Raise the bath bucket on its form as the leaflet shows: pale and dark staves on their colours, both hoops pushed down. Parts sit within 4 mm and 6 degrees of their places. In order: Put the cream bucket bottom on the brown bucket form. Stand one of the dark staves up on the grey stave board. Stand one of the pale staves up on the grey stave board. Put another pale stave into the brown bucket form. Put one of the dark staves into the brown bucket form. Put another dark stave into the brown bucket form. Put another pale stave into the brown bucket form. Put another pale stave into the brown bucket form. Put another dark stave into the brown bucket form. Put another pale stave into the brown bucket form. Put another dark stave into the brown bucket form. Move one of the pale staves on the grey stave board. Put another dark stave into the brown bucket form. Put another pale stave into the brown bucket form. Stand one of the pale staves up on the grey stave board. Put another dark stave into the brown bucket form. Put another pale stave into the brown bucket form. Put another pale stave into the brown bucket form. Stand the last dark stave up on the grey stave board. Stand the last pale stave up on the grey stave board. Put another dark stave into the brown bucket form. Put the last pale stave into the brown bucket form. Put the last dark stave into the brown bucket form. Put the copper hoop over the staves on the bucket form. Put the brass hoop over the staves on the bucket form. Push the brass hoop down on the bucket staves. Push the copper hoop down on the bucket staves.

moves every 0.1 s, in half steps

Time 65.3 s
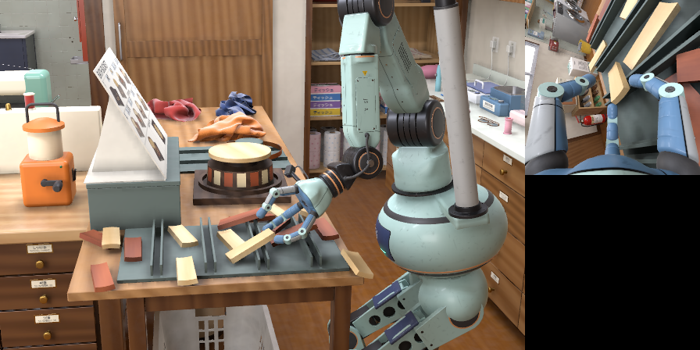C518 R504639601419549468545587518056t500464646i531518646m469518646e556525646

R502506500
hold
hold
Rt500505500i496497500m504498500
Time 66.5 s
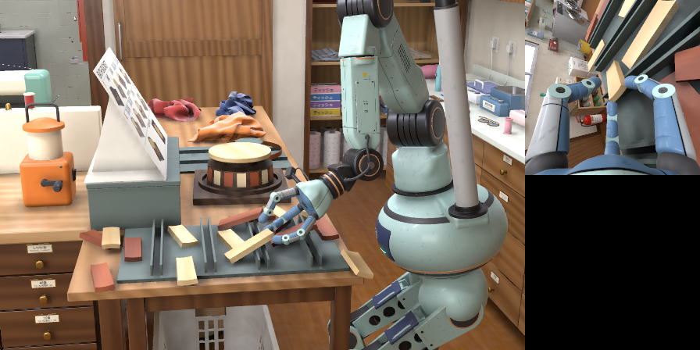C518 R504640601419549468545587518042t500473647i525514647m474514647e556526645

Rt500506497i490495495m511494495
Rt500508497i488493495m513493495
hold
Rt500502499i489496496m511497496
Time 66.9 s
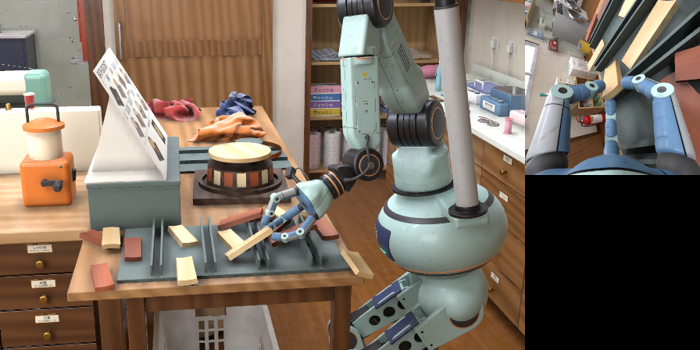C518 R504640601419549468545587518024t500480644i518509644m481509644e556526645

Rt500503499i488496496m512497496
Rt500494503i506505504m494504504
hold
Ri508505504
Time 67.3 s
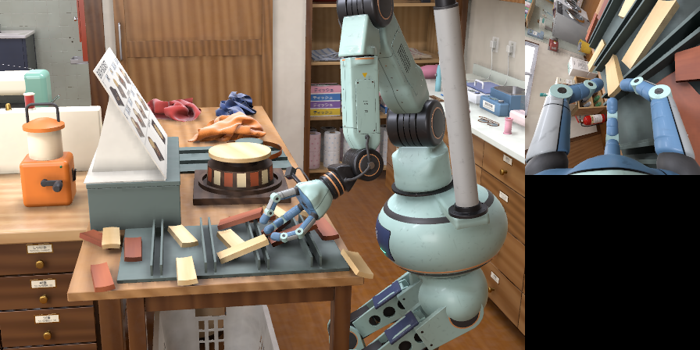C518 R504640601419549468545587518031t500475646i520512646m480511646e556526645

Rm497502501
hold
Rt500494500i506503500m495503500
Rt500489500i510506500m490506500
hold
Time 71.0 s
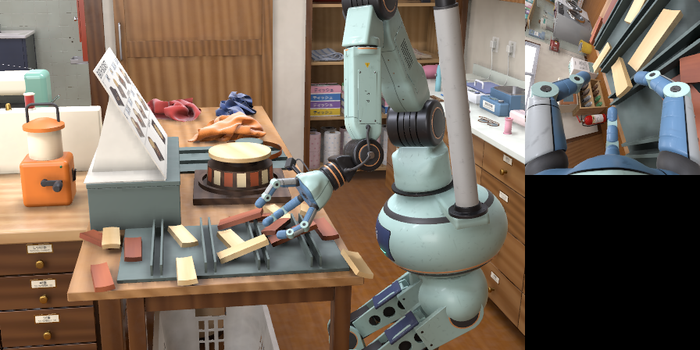C518 R504634601419549468545587518072t500456646i538522647m462522647e559522650

R500458500
R500456502
R500462500
R500474500
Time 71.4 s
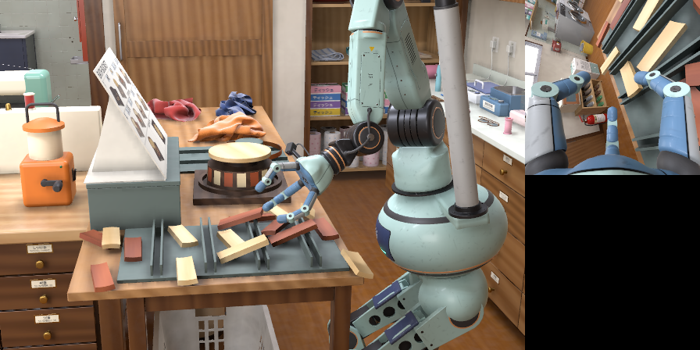C518 R504626601419549468545587518072t500456646i538522647m462522647e564517658

R498486500
hold
R500498500
hold
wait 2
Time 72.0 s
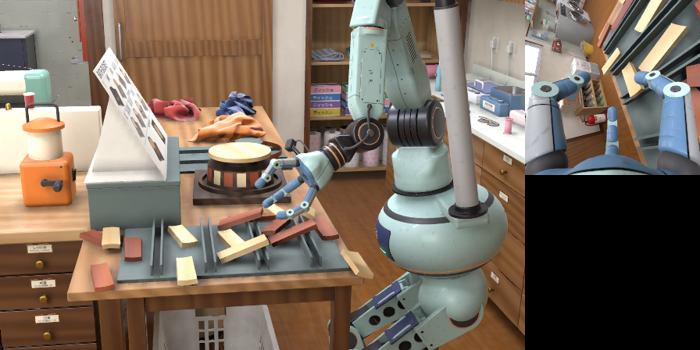C518 R504624601419549468545587518072t500456646i538522647m462522647e565516660

R493520487498508509500t500505500i496497500m504498500
R487538476493518516500
R489542474493518516500t500505500i496498500m504498500
R492534481496514513500t500504500i496498500m504497500
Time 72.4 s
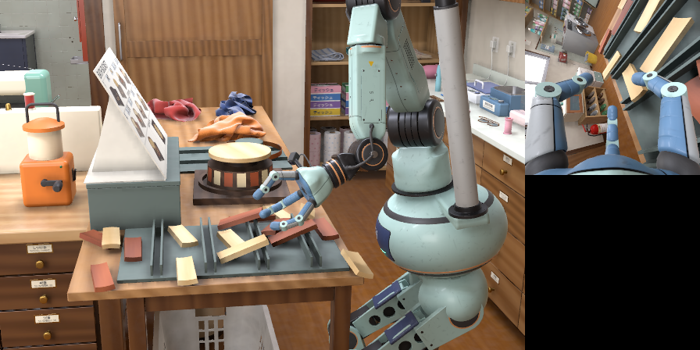C518 R502630598412541474539591511064t500461647i534520647m465520647e560523646

R497520493498508509500i495498499m504497499
R499510496t500511497i486492496m514492496
Rt500504499i495497499m505498499
R500500500t500499501i503501501m498501501
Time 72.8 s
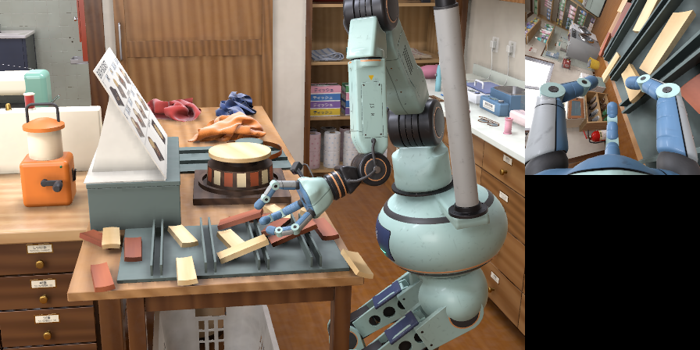C518 R501633597410537477536593509043t500469645i525514644m474515644e559527640

Ri507504502
hold
hold
Rt500499500
R500502500
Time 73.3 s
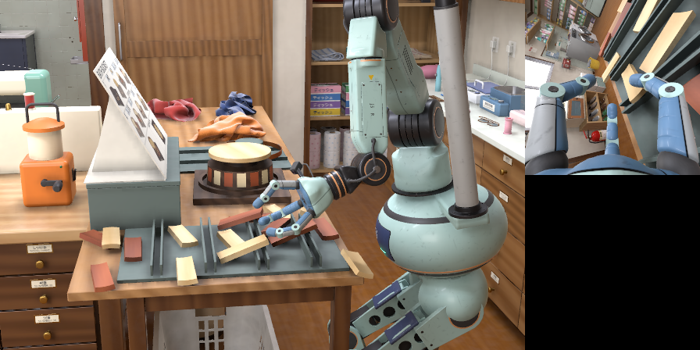C518 R501633597410537477536593509056t500464647i531518646m469518646e559527640

R498508502501500496500
R497516505502502489500
R495522507504502487500
R495526507504500489500
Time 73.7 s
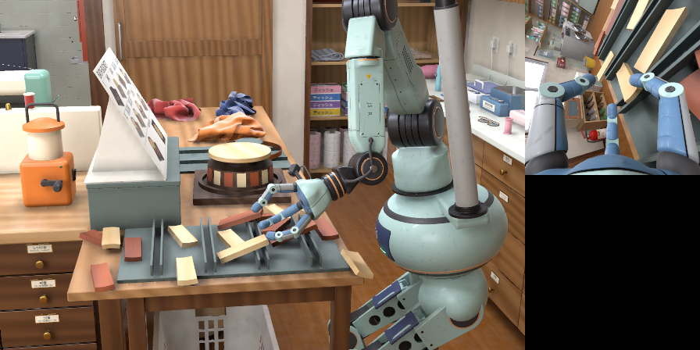C518 R501636598412543478541590510056t500464647i531518646m469518646e558527641

R497520505
R498512500
hold
R500502500
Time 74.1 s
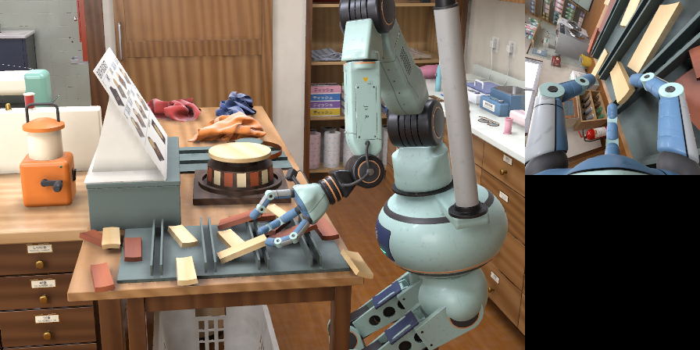C518 R500639598413545478544589511056t500464647i531518646m469518646e557528640

hold
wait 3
R502504500
R502508502
R500508502
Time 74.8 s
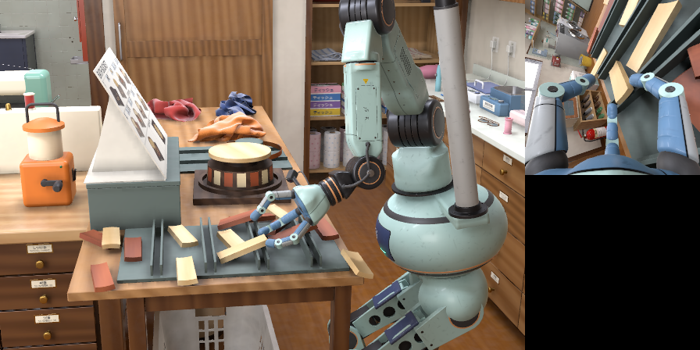C518 R500640598413545478544589511056t500464647i531518646m469518646e556529639

R500508500
R500508500
R500508500
R500506500
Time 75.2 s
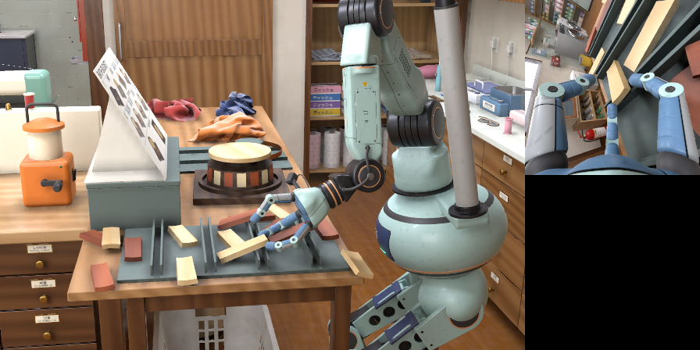C518 R500642598413545478544589511056t500464647i531518646m469518646e555530638

R500504500
R500506500
R500506500
R500506500
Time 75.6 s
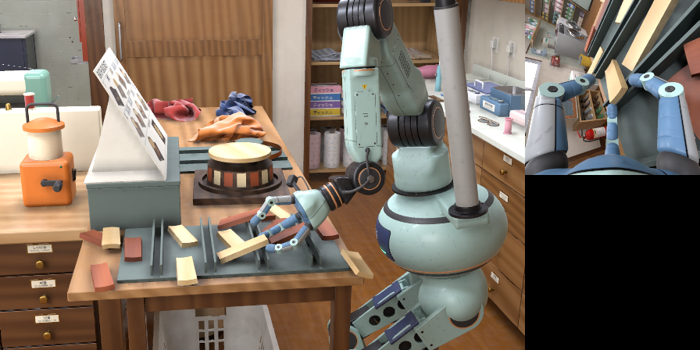C518 R500643598413545478544589511056t500464647i531517646m469518646e555531637

R500506500
R500500500
Ri500504501m500502500
Rm500501500
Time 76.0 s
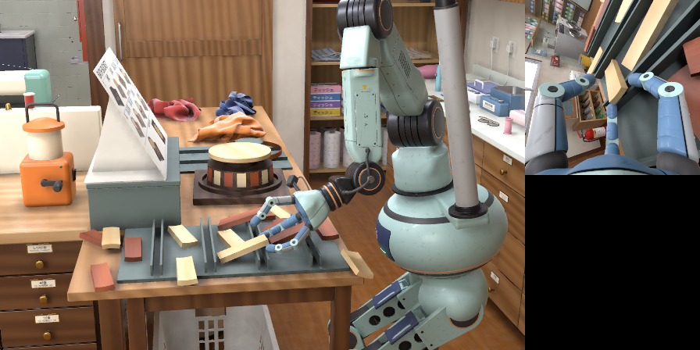C518 R500643598413545478544589511056t500464647i531517647m469518646e555531637

hold
Ri500504501
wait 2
R500500498i500505500
Rt500505500i495500500m504498500
Rt500511500i495499500m509495500
Rt500506500i495498500m509495500
Rt500506500i495497500m504498500
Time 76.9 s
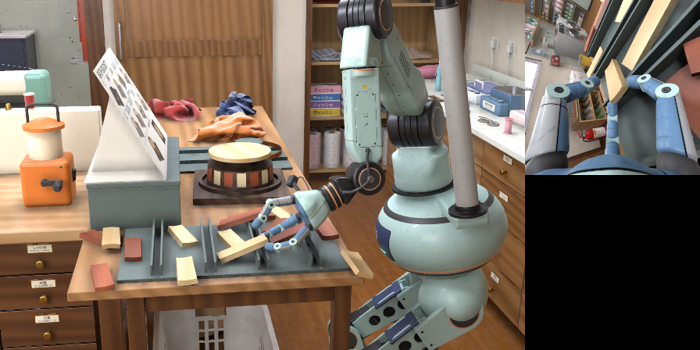C518 R500643598413545478544589511043t500472647i527516647m475514647e555531637

Rt500501500i499499500
Rt500504498i495497498m504498498
Rt500507497i491495496m509495496
Rt500509497i487493495m513493495
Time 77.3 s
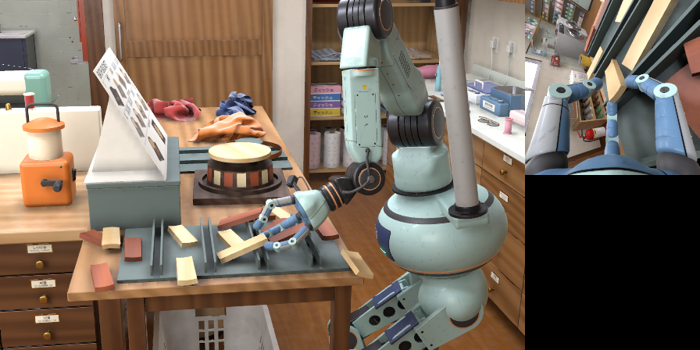C518 R500643598413545478544589511037t500476645i526513646m476512646e555531637

Rt500507498
hold
hold
R500502500t500492503i497502501m501503501
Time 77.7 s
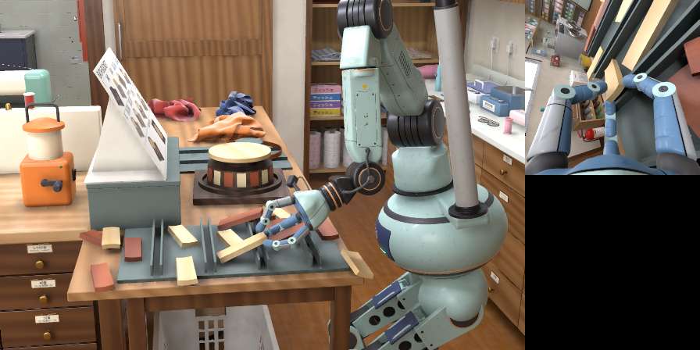C518 R500643598413545478544589511030t500483643i525510646m477509645e555531637

R500504500i496502501m501504501
R498504500i495503501m502504502
Ri494502500m504504501
Ri493501499m505502500
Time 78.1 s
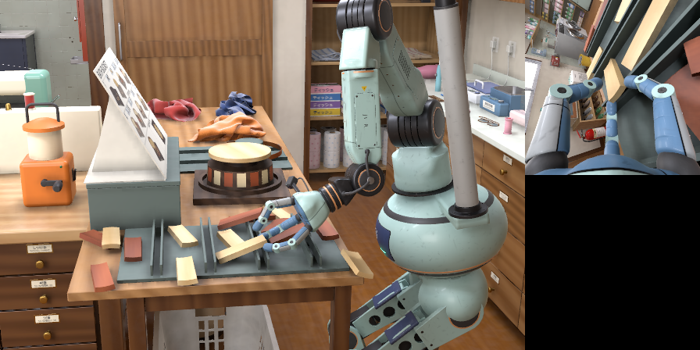C518 R500643598413545478544589511039t500475646i525514648m474514648e555532637

Ri493500499m506501499
Rm507500498
Ri493499498m508500498
Ri493498498m507499498
Rt500503499i491495497m509496497
Rt500507498i487493495m513493495
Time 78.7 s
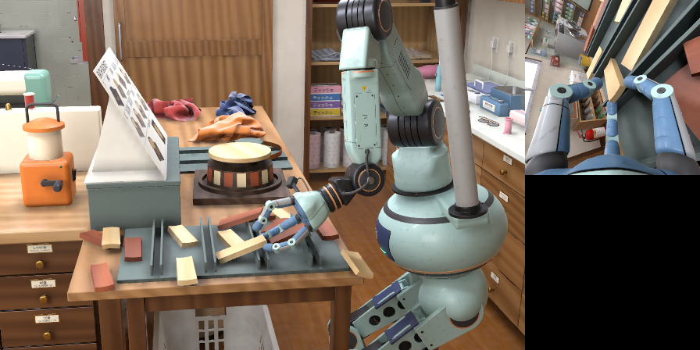C518 R500643598413545478544589511038t500476646i524513648m475513648e555532637

Rt500509497i484492493m517491493
Rm517493493
Rt500495502i496502499m505502499
Ri496503500m505503500
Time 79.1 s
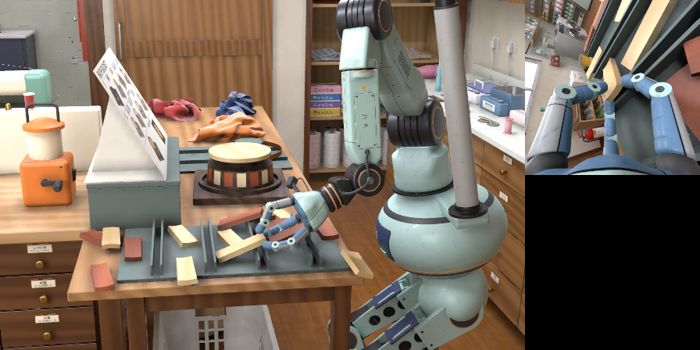C518 R500643598413545478544589511030t500482644i524509647m475508647e555532637

hold
Ri493503499m507503499
Ri492502498m508502498
Rt500491500i500506498m501506498
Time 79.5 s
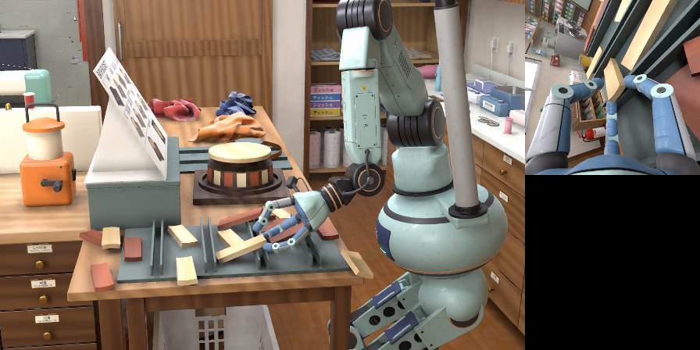C518 R500643598413545478544589511037t500477646i525513648m475513648e555532637

Rt500487500i504508498m496508498
Ri505508498m495508498
Ri506507499m495507499
Ri506507500m495506500
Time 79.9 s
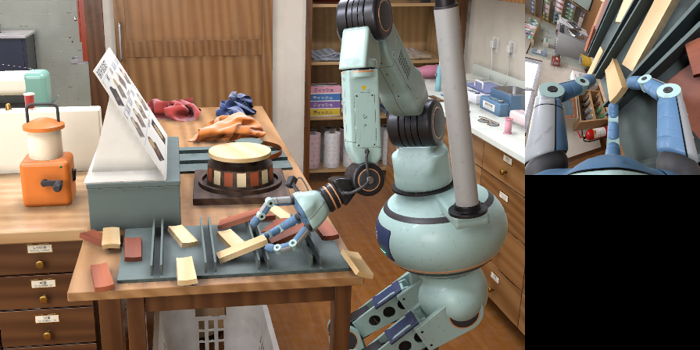C518 R500643598413545478543589511051t500464646i527517645m473517645e555532637

Ri506507500m494505500
Ri507507501m494505501
Rm494505501
Ri507507502m494504502
R502502502i507507502
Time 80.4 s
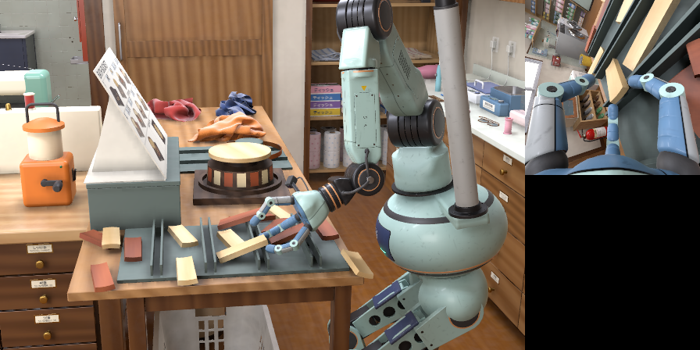C518 R500643598413544478543590511055t500464646i530517645m470519645e555531637

Rm495504503
R502502502
R502502502
R502498502i506506501
R502492502
